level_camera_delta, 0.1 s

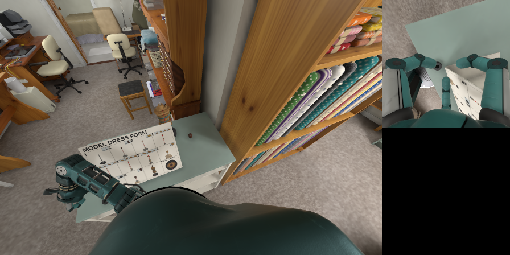R -489 682 125, -10 99 6, 40 -1 92, 44, tips 0 -31 136, 26 15 136, -26 15 136. Base. Head -24 52. Camera 1543, 0 79 61, 100 0 0

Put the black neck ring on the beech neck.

R531526485496490492501t500499500i500500500m500500500 B500500500
